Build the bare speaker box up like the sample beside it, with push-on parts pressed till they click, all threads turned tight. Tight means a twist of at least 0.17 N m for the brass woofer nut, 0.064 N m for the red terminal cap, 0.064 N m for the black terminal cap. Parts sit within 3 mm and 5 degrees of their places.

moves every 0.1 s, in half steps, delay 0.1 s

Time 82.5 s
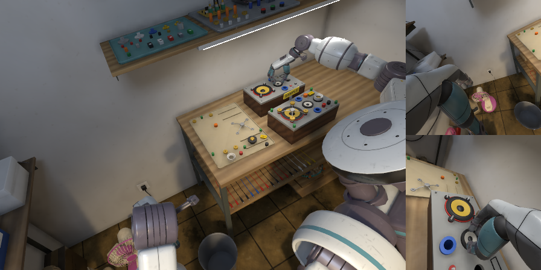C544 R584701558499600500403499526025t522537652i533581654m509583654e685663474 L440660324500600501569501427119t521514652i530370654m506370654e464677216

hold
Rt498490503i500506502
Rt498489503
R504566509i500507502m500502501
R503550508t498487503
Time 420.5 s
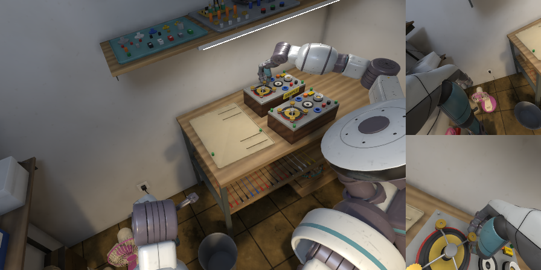C544 R565700560500600500470500595024t517536652i534579654m509582654e673660479 L440661326500600501569501427119t521514652i530370654m506370654e464677216

R499500498t503497501i499504500m500501500
Rt502499500i500500501
R500500500500494500500i500498501
R500500500499466498500
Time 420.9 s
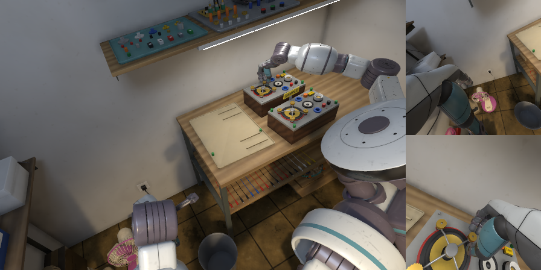C544 R564700560500600500469500595032t520532653i534585655m509584655e673660479 L440661326500600501569501427119t521514652i530370654m506370654e464677216

R500500500499436498500
R503500500500422500500
R504502502498420501500
R502500503498420501500
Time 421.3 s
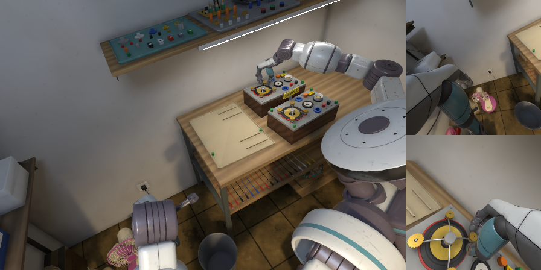C544 R564700560502600500431501572032t521532653i534584655m509584655e676661478 L440661326500600501569501427119t521514652i530370654m506370654e464677216

R500500503498420501500e476508507
R500500503498422501500
R501500502498442501500
R500504500498472501500
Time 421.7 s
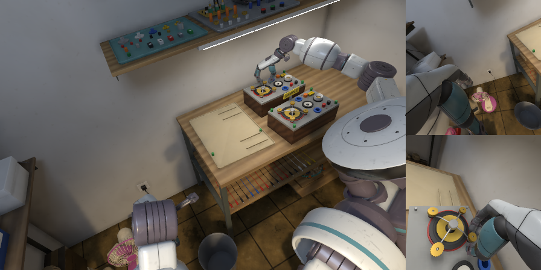C544 R565700560501600500403501525032t521532653i534584655m509584655e671663480 L440661326500600501569501427119t521514652i530370654m506370654e465677216

R500500500498492501500
Ri500499500
Rt501503500i500495500m500496500
Rt501504500i500494500m500495500
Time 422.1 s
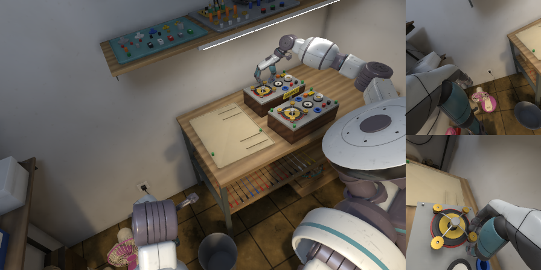C544 R565700560500600500402501518031t521532653i534583655m509584655e668664481 L440661326500600501569501427119t521514652i530370654m506370654e465677216

Rt500504500i500494500m500495500
Rt500504500i500494500m500495500
Rt500503500i500497500m500495500
R500500500t500504500i500499499m500495500
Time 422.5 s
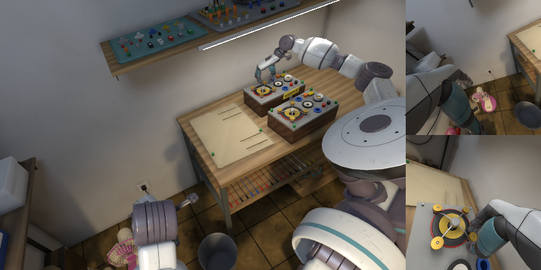C544 R565700560501600500402501518020t521537653i534577655m509578655e668664481 L440661326500600501569501427119t521514652i530370654m506370654e465677216

Rt500504500m500499500
Rt500504500
Rt500501500
Rt501508498i499495499m500494498
Rt501516495i498491498m500489496
hold
R500500500500520500500t501516495i498491497m499490496
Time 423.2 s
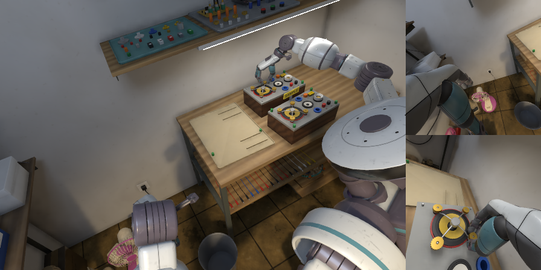C544 R565700560501600500402501518013t522542653i534576654m509575655e668664481 L440661326500600501569501427119t521514652i530370654m506370654e465677216

R502500499500552500500t502518494i499490497m499489496e540490486
R502500499500572500500t503521493i498490497m499488495
R502500499502578499500t505524491i498489496m499486494
R500500500503580500500t507523492m499484493
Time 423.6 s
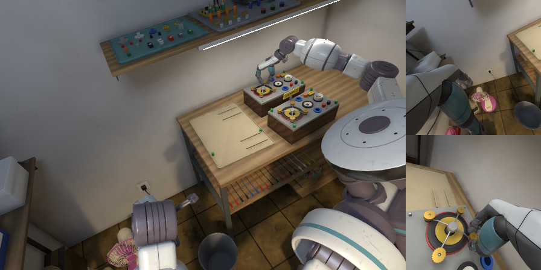C544 R564700560501600499411501547013t518542652i534574654m509576655e674663479 L440661325500600501569501427119t521514652i530370654m506370654e465677216

R500500500503582500500t509523492
R497498500501582502500t510522492i497488496m500488495e483510507
R497498500502574499500
R500498500502544499500e477514509
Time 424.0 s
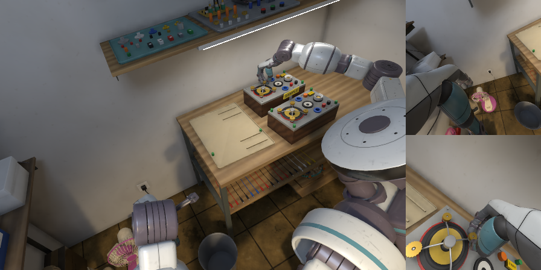C544 R564701560500600499452501587010t517543652i534574654m509574655e675663478 L440660326500600501569501427119t521514652i530370654m506370654e465677216

R501498502502516499500
Rt512523492i497491496m499486493
hold
Rt509515496i498494498m499490496
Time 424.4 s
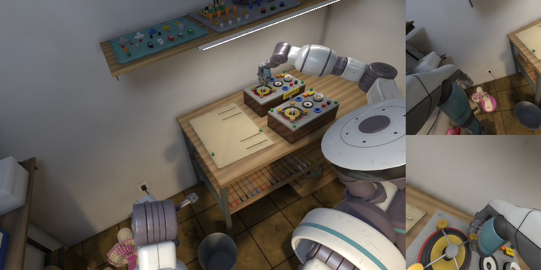C544 R564700560500600500469500595011t516543652i534573654m509575655e673665479 L440661326500600501569501427119t521514652i530370654m506370654e465677216

Rt502504499i500498499m500498499
Rt500499500i500500501m500500501
R503500500i500501500m500501500
Rt500499500m500501500
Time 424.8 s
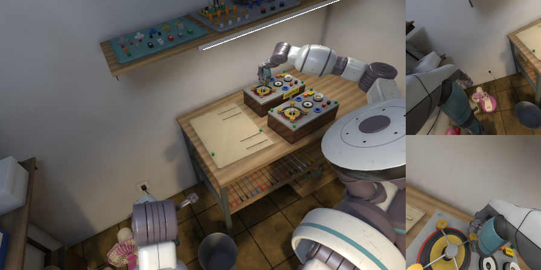C544 R564700560500600500469500595015t515541652i535575655m509576656e672665479 L440661326500600501569501427119t521514652i530370654m506370654e465677216

hold
Rt500497500i500502500m500504500
Rt503492500i499507499m500507499
Rt504492501i499509500
Rt504495501i499507500
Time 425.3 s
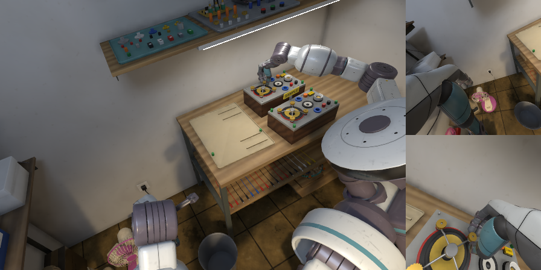C544 R564700560501600500470500595024t517536652i534580654m509581655e672665479 L440661326500600501569501427119t521514652i530370654m506370654e465677216

Rt503498501i500502501
hold
R500496500
R500488500t501500500
R500478500
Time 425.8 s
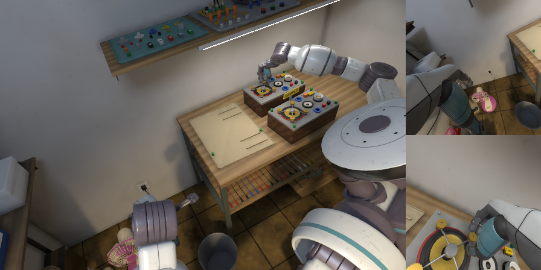C544 R564700560501600500470500595031t521532653i534584655m509584654e672665479 L440661326500600501569501427119t521514652i530370654m506370654e465677216

R500468500
R496462498
R485464493500494500500
R468470483500488500500
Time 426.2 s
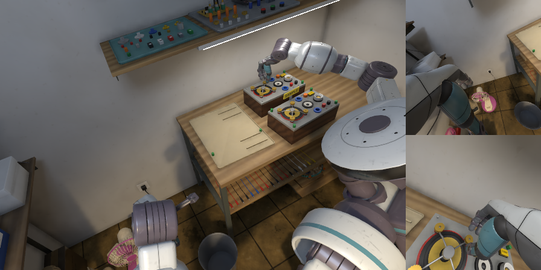C544 R564694560500600500470500595031t521532653i534584655m509584654e671663480 L440661326500600501569501427119t521514652i530370654m506370654e465677216

R446482472500478500500e473490510
R428492465500472500500e468492510
R423502464500470500500e464498511
R432512467498474501500e465504510
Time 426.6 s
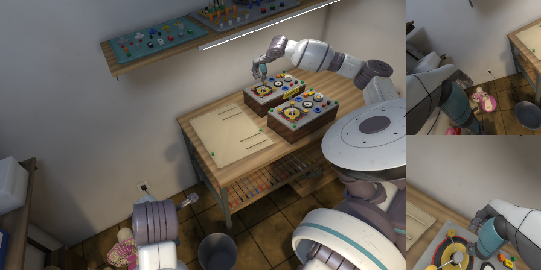C544 R554690555500600500456500590031t521532653i534584655m509584654e666661481 L440661326500600500569501427119t521514652i530370654m506370654e464677216

R458524479498484501500
R484526492498492501500
R497518500
hold
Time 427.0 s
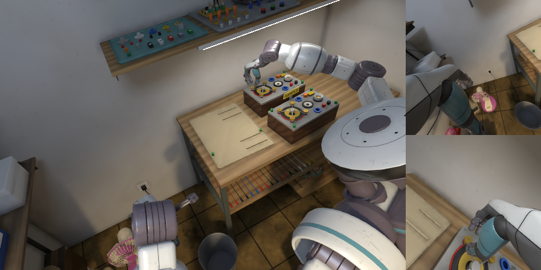C544 R544694550501600499445501583031t521532653i534584655m509584654e662663483 L440661326500600501569501427119t521514652i530370654m506370654e465677216

hold
hold
hold
R500506500
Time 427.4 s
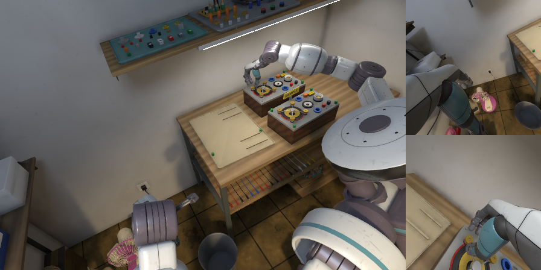C544 R544694550500600499444501583031t521532653i534584655m509584654e662663483 L440661326500600501569501427119t521514652i530370654m506370654e465677216

R500514500502500499500
R500522500
R498526501
R498522501
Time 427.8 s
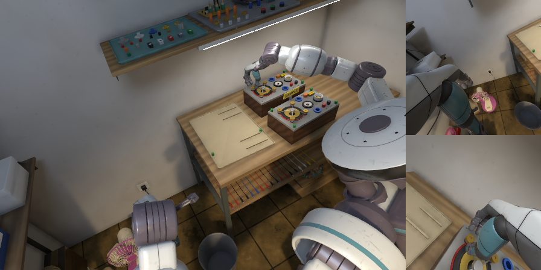C544 R544697550501600500444501583031t521532653i534584655m509584654e662664482 L440661326500600501569501427119t521514652i530370654m506370654e465677216

R500516500
hold
hold
Rt500502500i500498500m500498500
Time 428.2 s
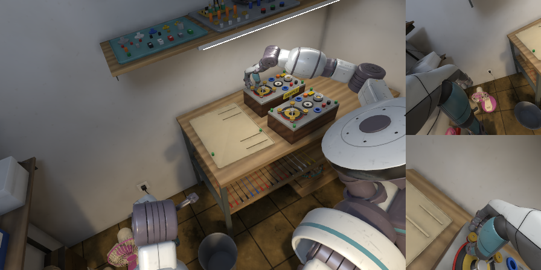C544 R544701550501600500444501583031t521532653i534584655m509584654e663665482 L440661326500600501569501427119t521514652i530370654m506370654e465677216

Rt500505500i500494500m500495500
Rt500505500
Rt500505500i500494500m500495500
Rt500505500i500494500m500495500
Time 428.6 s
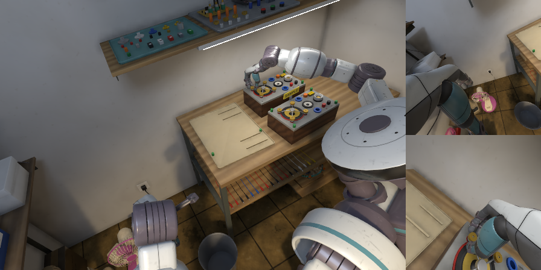C544 R544700550501600500444500583022t521537653i534579655m509579654e663665482 L440661326500600501569501427119t521514652i530370654m506370654e465677216

Rt500505500i500494500m500495500
Rt500505500i500499500m500498500
Rt500505499i499496499m500498499
Rt501515495i498492497m499494497
Rt503523491i497486495m499489495
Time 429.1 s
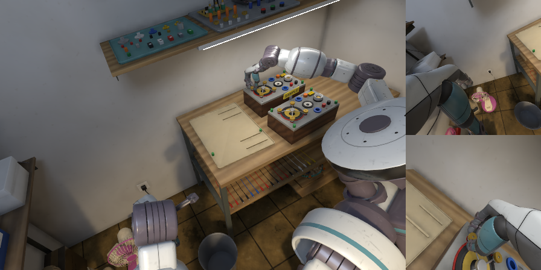C544 R544700550501600500444500583016t521540654i534576655m509577655e663665482 L440661326500600501569501427119t521514652i530370654m506370654e465677216

R500500500501506502500t503524491i497486495m499488495
R499500498500540500500t503525491i498485495m499487495
R499500498500576500500
R497500500500596500500m500488495
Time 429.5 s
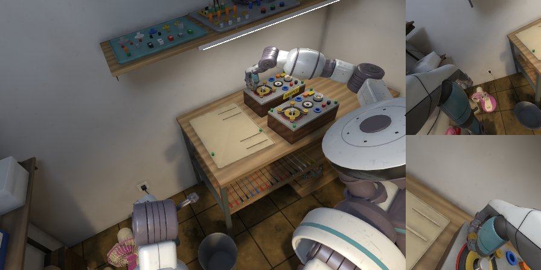C544 R544701550500600500461500592013t521542653i534575655m508575654e661665483 L440660326499600501569501427119t521514652i530370654m506370654e465677216

R496500501500600500500
R497500502500600497500e403490515
R497498502500592497500
R498498501500558497500t507524492
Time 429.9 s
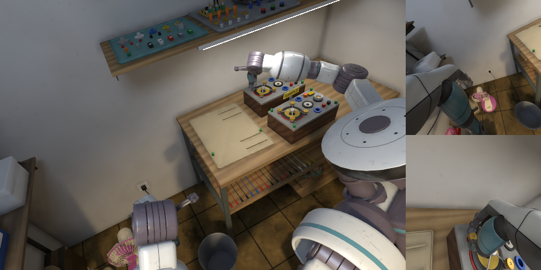C544 R543701550499600500531501595011t518542653i535573654m509574654e646665486 L440661326499600500569501427119t521514652i530370654m506370654e465677216

R500498500500524497500
hold
Rt508524491
Rt506519494i497491497m499492497
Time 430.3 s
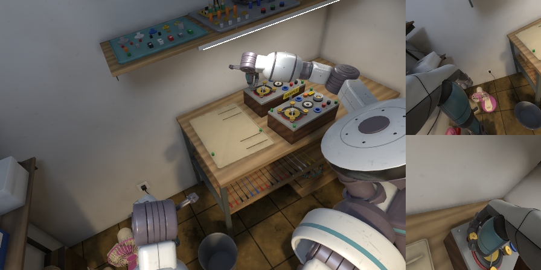C544 R543701550500600500548500588011t518542653i535572654m509574654e637665486 L440661326500600501569501427119t521514652i530370654m506370654e464677216

Rt502506498i499497499m500497499
Rt499500500i500501500m500501500
Rt500499500
R500500500m500501500
Rt500500499i500501500m500501500
Rt500498500i500503500m500503500
Rt501494500i500508500m500508500
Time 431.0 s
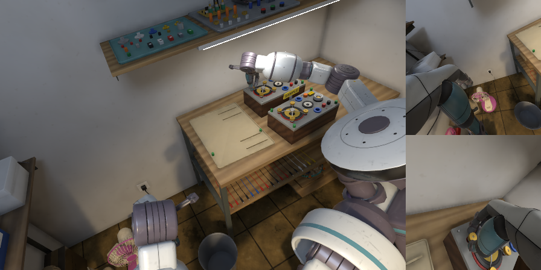C544 R543700550500600500548500588015t518540653i535575655m509576654e637665486 L440661326500600501569501427119t521514652i530370654m506370654e464677216

Rt502491500i499510499m500510500
Rt503494500i499507500m500506500
Ri499503500m500501500
hold
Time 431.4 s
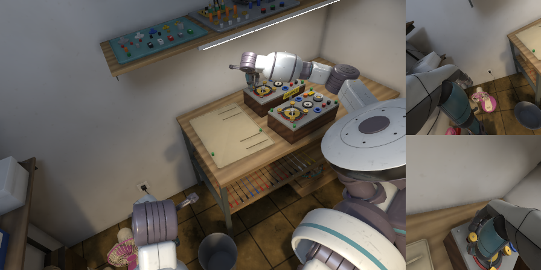C544 R543700550500600500548500588032t520532653i535584654m509585654e637665486 L440661326500600501569501427119t521514652i530370654m506370654e464677216

R500500500500492500500i499499500
R500500500500460500500
R503500500500424500500e580502492
R507500500500406500500
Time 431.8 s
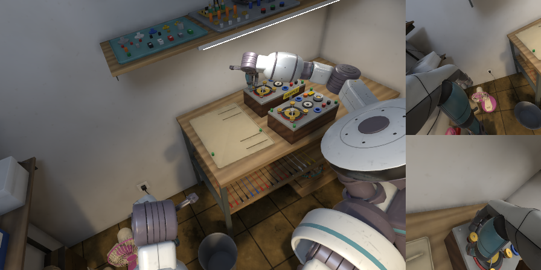C544 R543701550500600500537500593032t521532653i534584654m509584654e640665486 L439661326500600501569501427119t521514652i530370654m506370654e464677216

R506498498501402502500e594504484
R503500500500402503500
R501500502500408503500
R501500502500440503500
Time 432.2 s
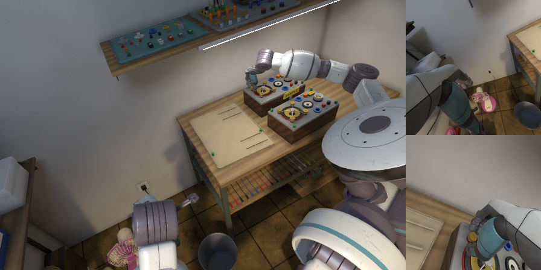C544 R544700550502600500469500595031t521532653i534584654m509584654e658666484 L440661326500600501569501427119t521514652i530370654m506370654e465677216

R501498502500476503500
hold
Ri500499500m500499500
Rt500503500i500496500m500496500
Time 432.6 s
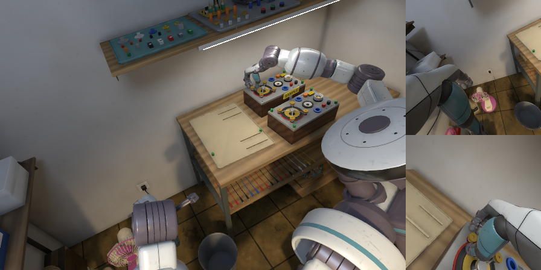C544 R544700550501600500444500583031t521532653i534584654m509584654e662667483 L440661326500600501569501427119t521514652i530370654m506370654e465677216

Ri500495500
Rt500503500i500495500m500496500
Rt500503500i500495500m500496500
Ri500495500m500496500
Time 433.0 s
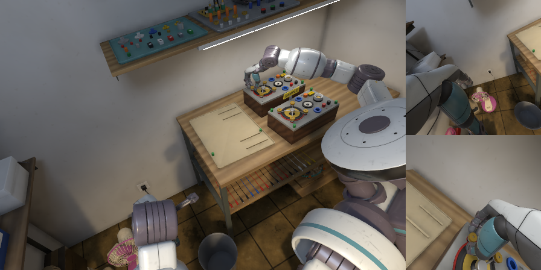C544 R544700550500600500445500583024t521535653i534579655m509580654e662667482 L440661326500600501569501427119t521514652i530370654m506370654e465677216

Rt500503500i500495500m500496500
Rt500503501i500500499m500501500
Rt500503501i500501500m500501500
Rt500504500
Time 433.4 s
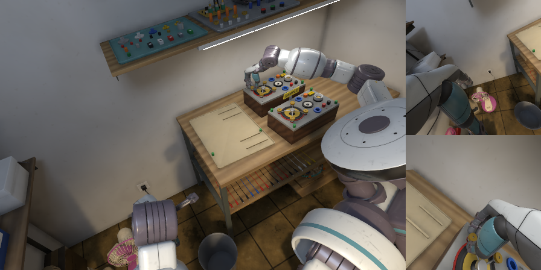C544 R544700550500600500445500583018t521538653i534575655m509577655e662667483 L440661326500600501569501427119t521514652i530370654m506370654e465677216

Rt500506500
Rt500504499i500498500m500498500
Rt501513496i499493498m500494498
Rt502522492i498489496m499489495
R500502500500504500500t502525490i498487495m499488494
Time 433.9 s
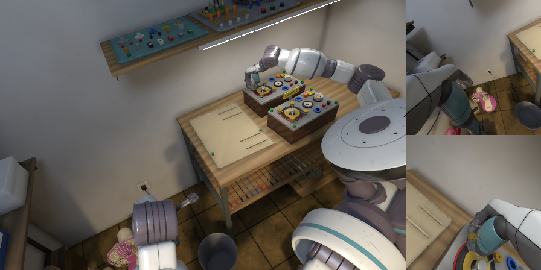C544 R544700550500600500445500583015t522541653i534576655m509577654e662667482 L440661326500600501569501427119t521514652i530370654m506370654e465677216

R500500500500534500500t502525491m499488495e488488504
R498500501500570500500
R498500501500590500500
R497500502500596500500
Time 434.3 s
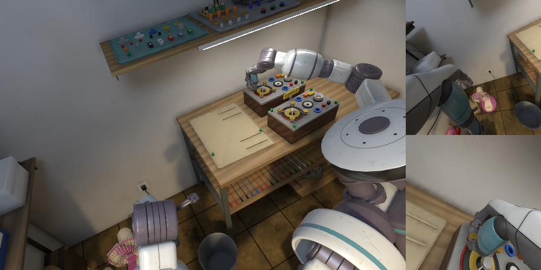C544 R544701549500600500475500597011t519543652i534574654m508575653e659666483 L440660325499600501569501427119t521514652i530370654m506370654e464677216

R498500504500600497500e403490515
R500500503500598497500
R501498502500568497500t508524492
R501498502500530497500
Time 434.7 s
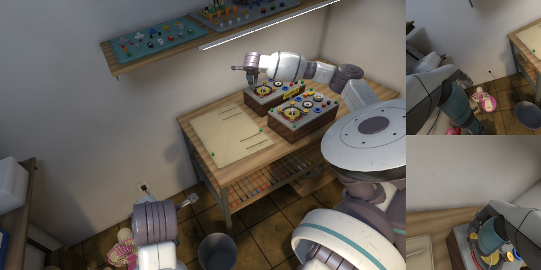C544 R543701550499600500542501591010t516544652i534572653m508576654e642665486 L440661325500600500569501427119t521514652i530370654m506370654e464677216

R503498500
Rt511524491i497491497
Rt509520493i498492497m500490496
Rt504509498i499497499m500496499
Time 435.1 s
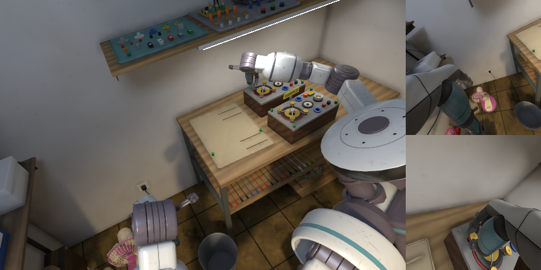C544 R543701550500600500547500588010t517544652i534573654m508576654e637665486 L440661326500600501569501427119t521514652i530370654m506370654e464677216

Rt499500500i500499500m499500500
Rt499499500i500501500m500501500
hold
Rt500500499i500501500m500501500
Rt500499500i500502500m500503500
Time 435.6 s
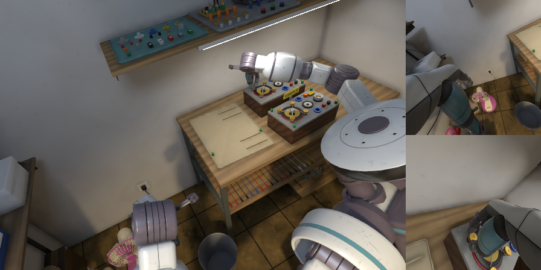C544 R543700550500600500548500588015t516540653i535574654m508577654e637665486 L440661326500600501569501427119t521514652i530370654m506370654e464677216

Rt501494500i500507500m500506500
Rt504491500i500510500m500507500
Rt505492500i499510500m501505500
Rt504496500i499504500m501501500
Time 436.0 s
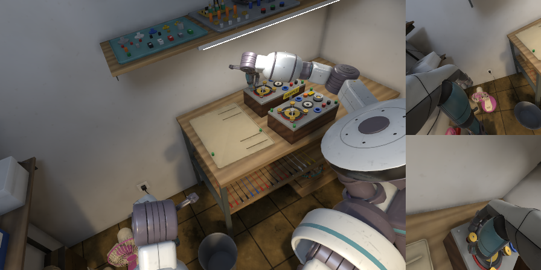C544 R543700550500600500548500588028t518534653i535582654m508583654e637665486 L440661326500600501569501427119t521514652i530370654m506370654e464677216

Ri499500501
R500500500500498500500
R500500500500468500500e535496497
R502500499500428500500
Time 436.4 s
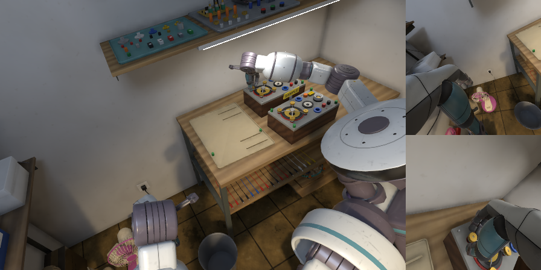C544 R543700550500600500545500589032t521532653i534584655m509583654e637665486 L440661326500600501569501427119t521514652i530370654m506370654e464677216

R506500501500406500500
R507500500500402500500e593504485
R503500500500402503500
R502498499500406503500
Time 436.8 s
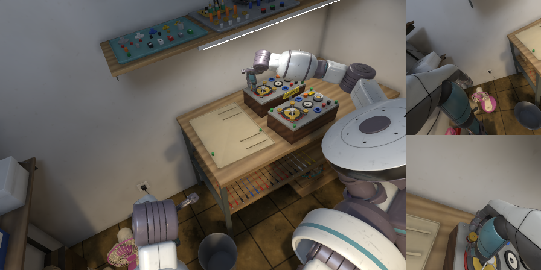C544 R544701550502600500481500598032t521532653i534584655m509583654e653665485 L440660326500600501569501427119t521514652i530370654m506370654e465677216

R503500500500432503500
R502498503
R500500503500494503500
Ri500498500
